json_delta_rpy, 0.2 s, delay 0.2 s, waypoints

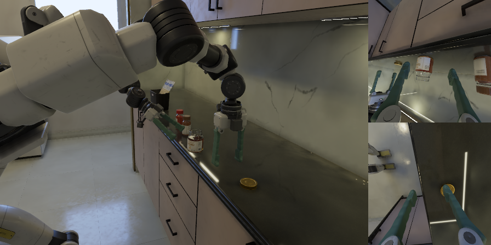R 691 -199 95, 1 0 -100, 100 3 1, 75. L 641 161 69, 64 -52 -57, 63 78 0, 109. Camera 263 -875 477, 35 88 -31, 93 -36 3

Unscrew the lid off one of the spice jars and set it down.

{"right": {"position": {"x": -72.4, "y": 38.9, "z": 34.1}, "rotation": {"roll": -0.1, "pitch": 0.3, "yaw": -31.9}, "grip": 0.57}, "left": {"position": {"x": -14.1, "y": 61.6, "z": 9.5}, "rotation": {"roll": -0.1, "pitch": -0.1, "yaw": 10.5}, "grip": 0.77}}
